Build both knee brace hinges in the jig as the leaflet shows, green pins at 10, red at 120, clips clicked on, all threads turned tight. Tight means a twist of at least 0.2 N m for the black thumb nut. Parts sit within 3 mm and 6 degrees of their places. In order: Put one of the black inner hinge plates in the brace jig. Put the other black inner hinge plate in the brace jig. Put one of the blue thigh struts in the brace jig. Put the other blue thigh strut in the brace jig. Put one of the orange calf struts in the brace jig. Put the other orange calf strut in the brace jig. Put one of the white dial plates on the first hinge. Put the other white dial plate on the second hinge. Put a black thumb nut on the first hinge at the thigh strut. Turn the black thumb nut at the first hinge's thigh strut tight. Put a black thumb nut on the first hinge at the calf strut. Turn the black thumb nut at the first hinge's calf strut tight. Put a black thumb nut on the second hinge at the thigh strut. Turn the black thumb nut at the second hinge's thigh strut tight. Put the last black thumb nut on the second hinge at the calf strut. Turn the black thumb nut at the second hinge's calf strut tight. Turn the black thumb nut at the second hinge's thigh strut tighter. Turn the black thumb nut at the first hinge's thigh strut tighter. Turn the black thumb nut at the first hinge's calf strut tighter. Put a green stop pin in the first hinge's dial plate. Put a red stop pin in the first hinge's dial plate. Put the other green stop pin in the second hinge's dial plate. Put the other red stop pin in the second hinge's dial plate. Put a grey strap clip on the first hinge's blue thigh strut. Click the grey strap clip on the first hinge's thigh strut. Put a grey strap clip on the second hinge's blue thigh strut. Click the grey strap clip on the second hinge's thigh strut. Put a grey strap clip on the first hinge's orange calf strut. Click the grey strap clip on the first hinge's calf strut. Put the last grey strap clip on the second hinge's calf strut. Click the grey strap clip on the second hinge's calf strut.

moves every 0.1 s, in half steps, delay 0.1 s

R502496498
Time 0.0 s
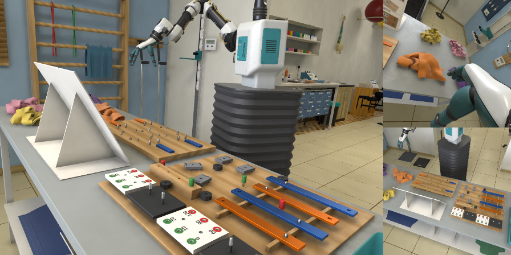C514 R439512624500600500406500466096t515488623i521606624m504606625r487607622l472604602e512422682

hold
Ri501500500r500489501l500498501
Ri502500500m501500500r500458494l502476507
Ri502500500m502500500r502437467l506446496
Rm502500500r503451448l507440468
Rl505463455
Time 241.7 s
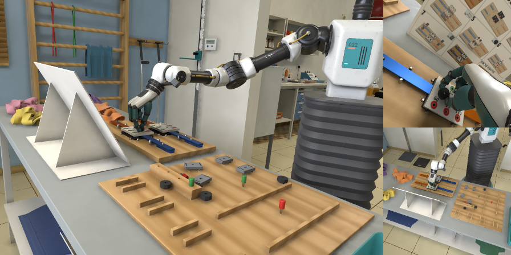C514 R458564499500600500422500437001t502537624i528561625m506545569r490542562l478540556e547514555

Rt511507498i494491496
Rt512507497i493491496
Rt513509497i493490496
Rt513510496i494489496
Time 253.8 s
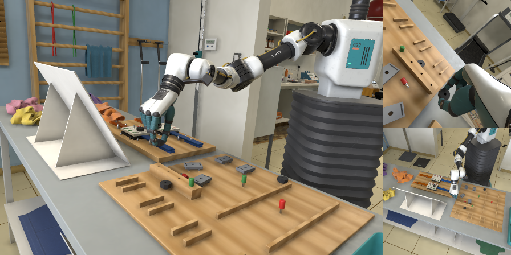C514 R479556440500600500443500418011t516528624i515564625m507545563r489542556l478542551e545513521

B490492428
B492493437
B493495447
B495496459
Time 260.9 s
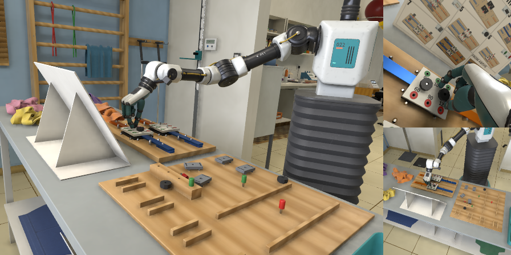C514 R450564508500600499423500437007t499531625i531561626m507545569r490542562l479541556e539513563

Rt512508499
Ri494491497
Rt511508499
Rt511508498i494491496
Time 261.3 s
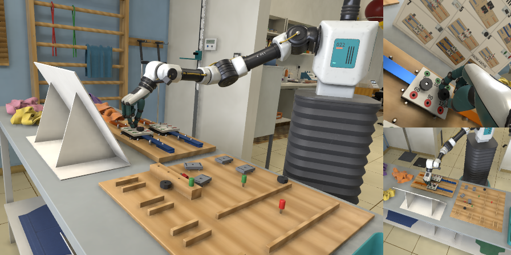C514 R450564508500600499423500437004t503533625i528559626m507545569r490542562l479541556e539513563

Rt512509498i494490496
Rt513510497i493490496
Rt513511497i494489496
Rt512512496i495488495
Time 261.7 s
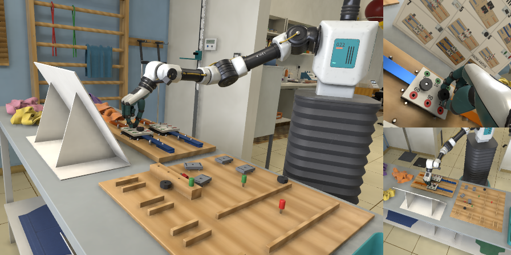C514 R450564508500600499423500437008t507530625i523562626m507545569r490542562l479541556e539513563

Ri497488496
Rt503500499i497500499
Rt501498500i499503500
Rt500496500i499504500
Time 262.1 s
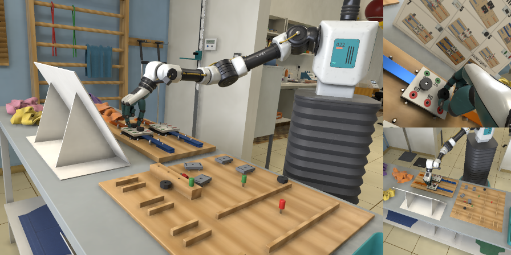C514 R450564508500600499423500437012t515528625i516564626m507545569r490542562l479541556e539513563

Rt498497500i502503500
Rt492499500i508501500
Rt487504500i513497500
Rt486507500i513493500
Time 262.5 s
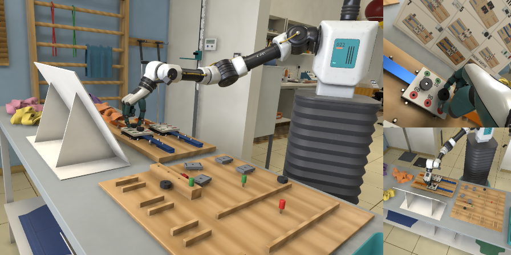C514 R450564508500600499423500437017t512524625i518568626m507545569r490542562l479541556e539513563

Rt492508500i508492500
Rt501510499i500491498
Rt508512499i494488497
Rt510512498i493488496
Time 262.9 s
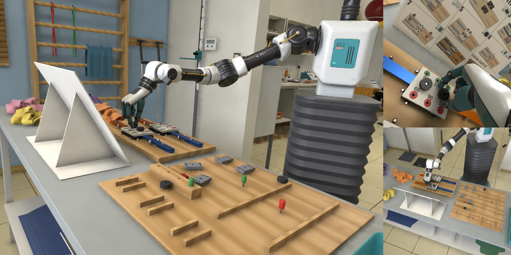C514 R450564508500600499423500437002t501534624i530558625m507545569r490542562l479541556e539513563

Rt510507499i494491497
Rt511507499
Rt511507499i494491497
Rt511508498i494491496
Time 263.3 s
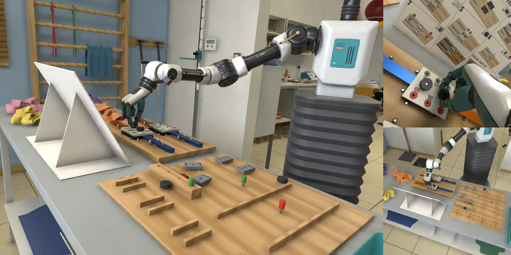C514 R450564508500600499423500437003t503533625i527559626m507545569r490542562l479541556e539513563

Rt512509497i494491496
Rt512510497i494490496
Rt511511497i494489496
Rt510513496
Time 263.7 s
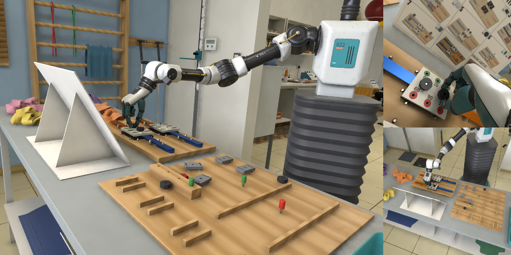C514 R450564508500600499423500437009t509530625i522562626m507545569r490542562l479541556e539513563

Ri498488496
Rt502499500i498502500
Rt500496500i499505500
Ri501505500
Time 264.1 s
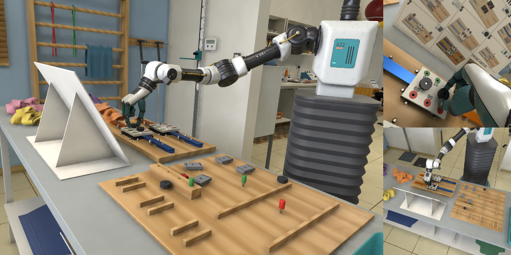C514 R450564508500600499423500437013t515527625i515564626m507545569r490542562l479541556e539513563

Rt495498500i506503500
Rt489502500i511498500
Rt485506500i513494500
Rt489508499i510492499
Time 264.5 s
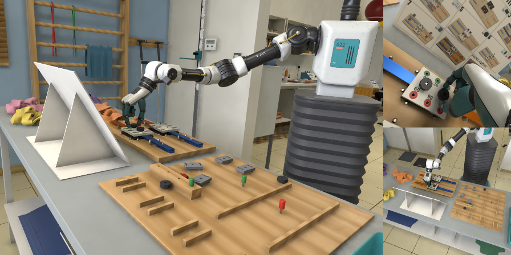C514 R450564508500600499423500437015t507526625i524567626m507545569r490542562l479541556e539513563

Rt497509499i503492499
Rt505511499i496490498
Rt509512499i493488497
Rt511507499i494490497
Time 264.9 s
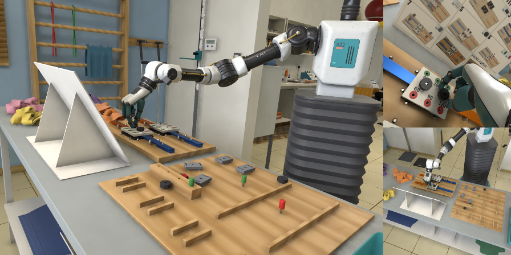C514 R450564508500600499423500437002t501535624i529558625m507545569r490542562l479541556e539513563

Ri495491497
Rt511507499i495491497
Rt511508498i494491496
Rt512509498i494491496
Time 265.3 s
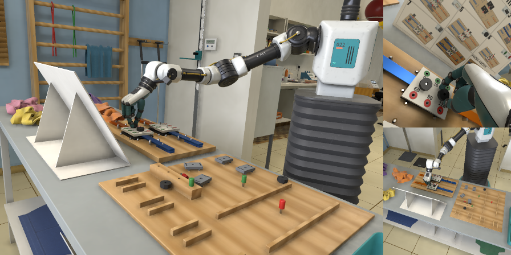C514 R450564508500600499423500437004t504533625i527559626m507545569r490542562l479541556e539513563

Rt513510497i494490496
Ri494490496
Rt511512496
Rt510513496i497488496
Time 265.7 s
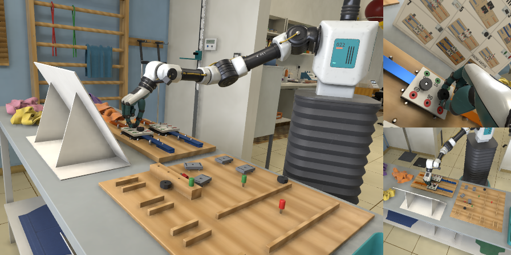C514 R450564508500600499423500437010t509529625i520562626m507545569r490542562l479541556e539513563

Rt504500500i497501500
R504496501t502497500i498504500
Rt501496500i500505500
Rt497498499i503503499
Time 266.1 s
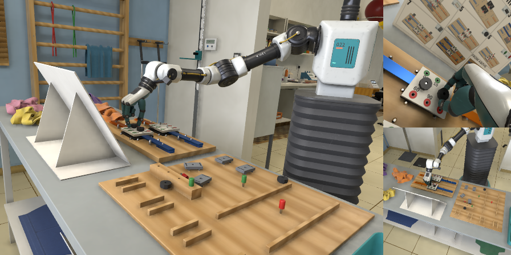C514 R450564508500600499423500437014t514526625i515565626m507545569r490542562l479541556e539513563

Rt491500500i509500500
Rt486505500i513496500
Rt487507500i513493500
Rt494508499i506492499
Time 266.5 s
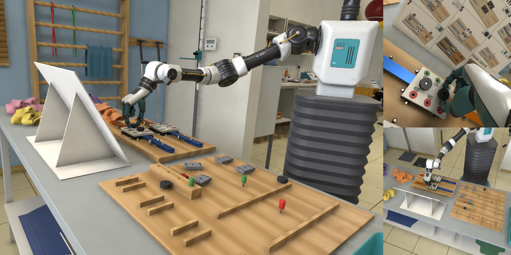C514 R450564508500600499423500437015t506525625i524567626m507545569r490542562l479541556e539513563

Rt503510499i499490498
Rt509512499i494488497
Rt509512499i493487497
Rt510507499i493490497
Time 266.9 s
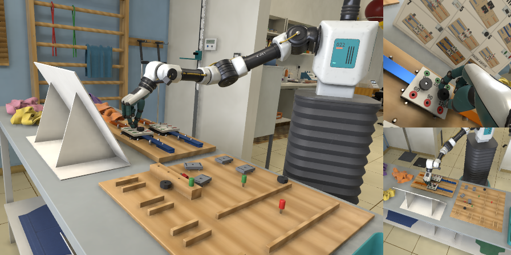C514 R450564508500600499423500437002t502534624i530558625m507545569r490542562l479541556e539513563

Rt511507499
Ri494491496
Rt512509498i494490496
Rt512510497i493490495
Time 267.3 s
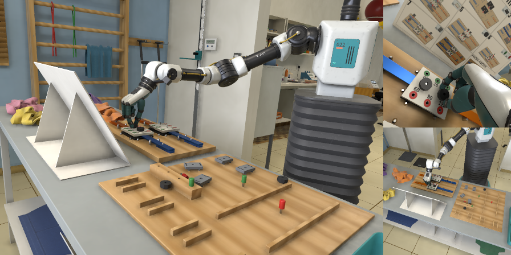C514 R450564508500600499423500437005t504532625i526560626m507545569r490542562l479541556e539513563

Rt513510497
Ri495488496
Rt510513496
Rt508513496
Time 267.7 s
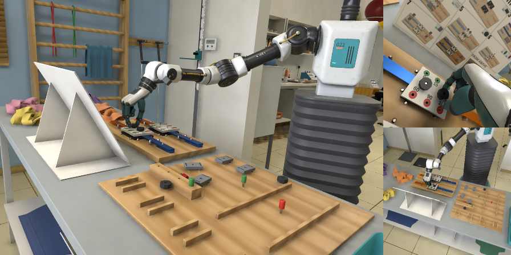C514 R450564508500600499423500437010t511529625i519563626m507545569r490542562l479541556e539513563

Rt503497500i499502500
Rt501495500i499504500
Rt499495500i501504500
Rt494498500i506502500
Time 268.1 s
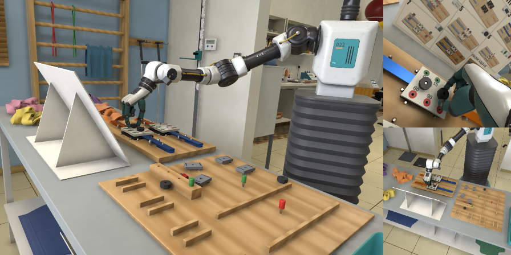C514 R450564508500600499423500437014t515526625i515566626m507545569r490542562l479541556e539513563

Rt488503500i512498500
Rt486507500i514494500
Rt490508499i509492499
Rt499509499i502491498
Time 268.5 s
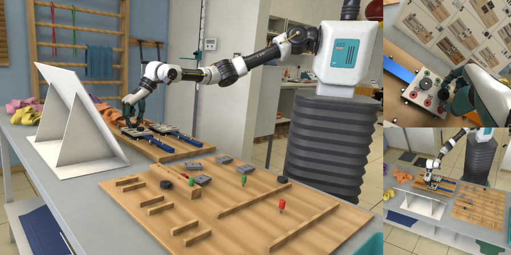C514 R450564508500600499423500437011t501528625i530564626m507545569r490542562l479541556e539513563

Rt507511499i495489497
Rt510512499i493487497
Rt510507500i493490498
Rt511507500i494490497
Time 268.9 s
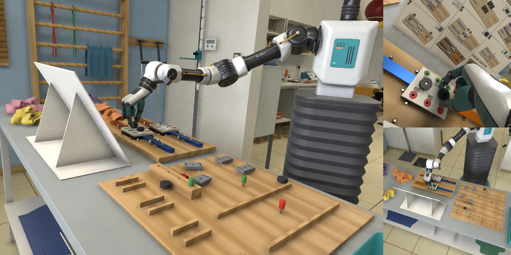C514 R450564508500600499423500437002t502535624i530559625m507545569r490542562l479541556e539513563

Rt511507499i494490496
Rt511508498i494490496
Rt511509497i493490495
Rt511510496i493489495
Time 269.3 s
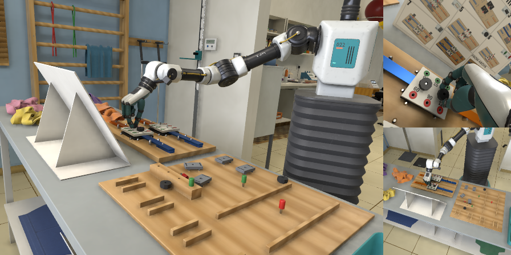C514 R450564508500600499423500437006t506532625i526561626m507545569r490542562l479541556e539513563

Rt510511496i494488495
Rt509512496i496488496
Rt507513496
Rt501499500i498501500
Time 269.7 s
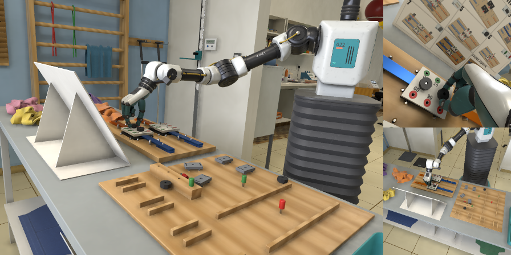C514 R450564508500600499423500437011t514529625i517563626m507545569r490542562l479541556e539513563

Rt500496500i499504500
Rt500496500i500505500
Rt496497500i504503500
Rt490501500i510499500
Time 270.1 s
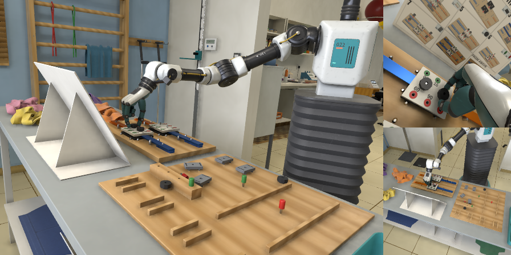C514 R450564508500600499423500437016t515525625i515567626m507545569r490542562l479541556e539513563

Rt486505500i514495500
Rt487507500i512493500
Rt495508499i505492499
Rt504511499i497490498
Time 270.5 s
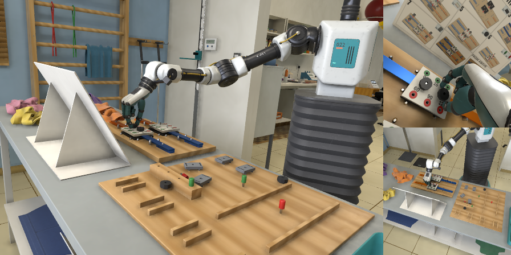C514 R450564508500600499423500437011t501528625i530564626m507545569r490542562l479541556e539513563

Rt510513499i493487497
Rt511508500
Ri494491497
Rt510507499
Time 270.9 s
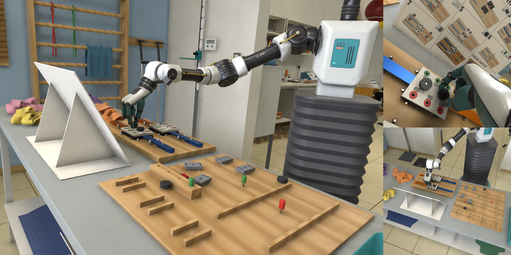C514 R450564508500600499423500437002t503535625i529558626m507545569r490542562l479541556e539513563

Rt511507498i494491496
Rt511508497i493491495
Rt511509497
Rt511510497i494489496
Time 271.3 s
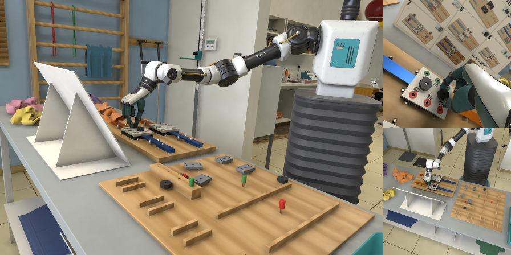C514 R450564508500600499423500437006t506532625i525561626m507545569r490542562l479541556e539513563

Rt510512496i495489496
Rt509513496
Rt504500500i497500500
Rt502497500i499503500
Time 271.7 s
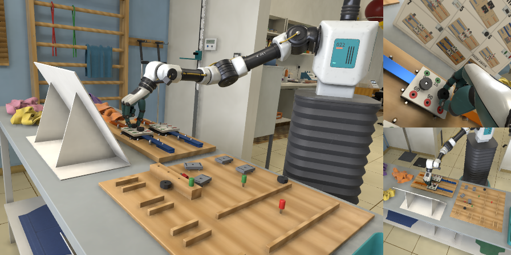C514 R450564508500600499423500437011t514528625i516563625m507545569r490542562l479541556e539513563

Rt501496500i499505500
Rt498497500i502503500
Rt492499500i508501500
Rt487504500i513496500
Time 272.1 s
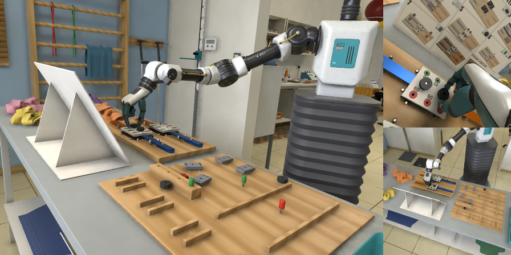C514 R450564508500600499423500437017t515525625i516568626m507545569r490542562l479541556e539513563

Rt486507500i513493500
Rt492508499i507493499
R504496501t501510499i500491499
Rt508512499i494489498
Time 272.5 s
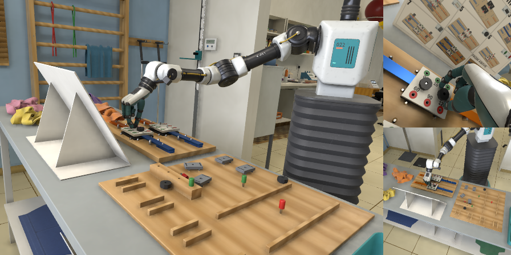C514 R450564508500600499423500437008t499530625i531561625m507545569r490542562l479541556e539513563

Rt510512499i493487497
Rt510507500i494490497
Rt511507499i495491496
Rt511507498i494491496
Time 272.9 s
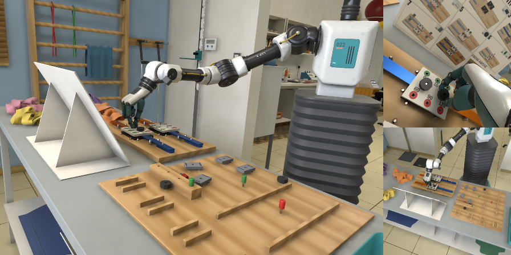C514 R450564508500600499423500437003t503534625i528559626m507545569r490542562l479541556e539513563

Rt512508498i494491496
Rt512509497i494490496
Rt512510497i494490496
hold
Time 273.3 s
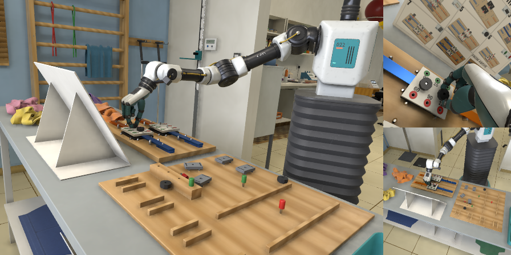C514 R450564508500600499423500437008t507531625i523562626m507545569r490542562l479541556e539513563

Rt510513496i496488496
Rt509514496
Rt503499499i497502499
Rt502496500i499505500
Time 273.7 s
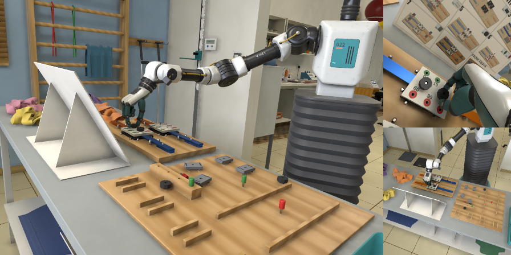C514 R450564508500600499423500437011t514528625i516563626m507545569r490542562l479541556e539513563

Rt500496500i501504500
Rt495498500i506502500
Rt489502500i511498500
Rt485506500i513495500
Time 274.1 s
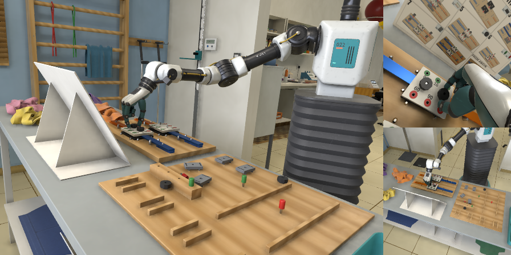C514 R450564508500600499423500437017t512524625i519567626m507545569r490542562l479541556e540513563

Rt489508500i510493500
Rt497509499i503492499
Rt505511499i496489498
Rt510512498i493487496
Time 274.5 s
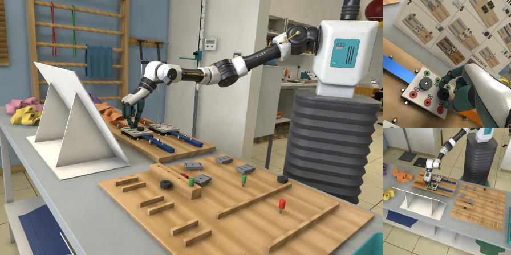C514 R450564508500600499423500437006t500532625i531561626m507545569r490542562l479541556e539513563

Rt511507500i494489497
Ri495490497
Rt511507499i494490496
Rt511507498i493490496
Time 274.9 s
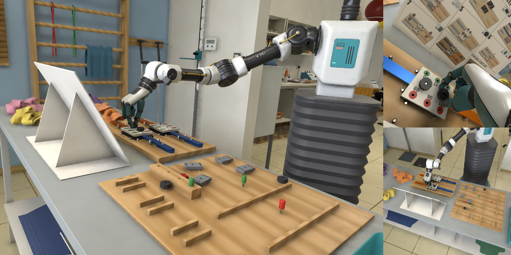C514 R450564508500600499423500437003t503534625i528560626m507545569r490542562l479541556e539513563

Rt512508497i493490495
Rt512509497i494489495
Rt512510497i495489496
Rt511511497i495488496
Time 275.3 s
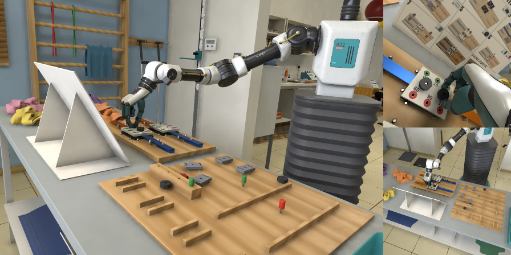C514 R450564508500600499423500437008t507531624i522563626m507545569r490542562l479541556e539513563

Rt510512496
Rt504499500i497500500
Rt503496500i500503500
Rt502495500i500504500
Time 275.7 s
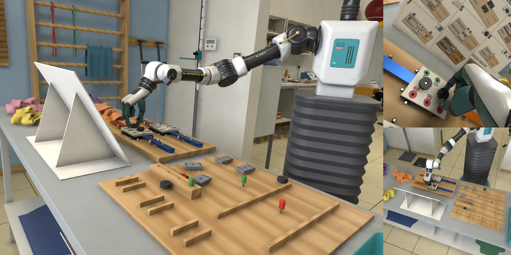C514 R450564508500600500423500437011t514528624i515564626m507545569r490542562l479541556e539513563

Rt498497500i504503500
Rt491500500i509500500
Rt486504500i513496500
Rt486507500i512493500
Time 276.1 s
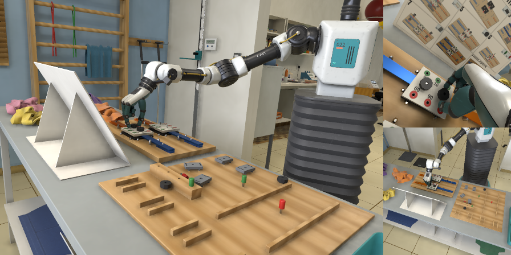C514 R450564508500600499423500437016t509525625i522567626m507545569r490542562l479541556e540513563

Rt493508499i506492499
Rt503511499i499490498
Rt509513499i494488497
Rt510512499i493487496
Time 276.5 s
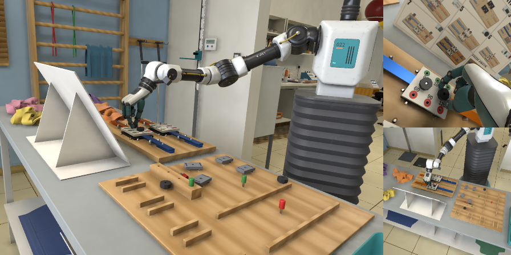C514 R450564508500600499423500437004t500533624i531559625m507545569r490542562l479541556e539513563

Rt510507500i493490497
Rt511506499
Rt511507498i493491496
Rt511508497
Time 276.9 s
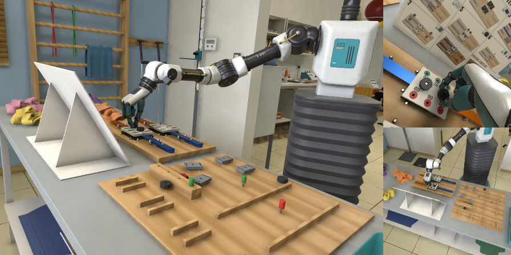C514 R450564508500600499423500437004t504533625i527560626m507545569r490542562l479541556e539513563

Rt511509497i494489495
Rt511511497i495489496
Rt510512497i495488496
Rt509513496i496488496
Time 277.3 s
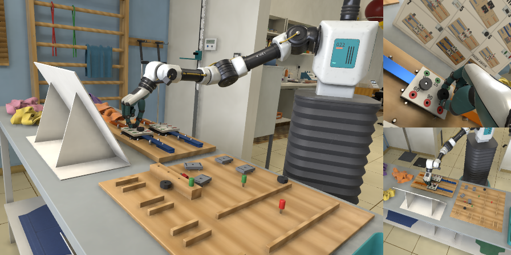C514 R450564508500600499423500437009t510530625i521563626m507545569r490542562l479541556e539513563

hold
Rt502498499i498502499
Rt500495500i499505500
Rt498496500i501504500
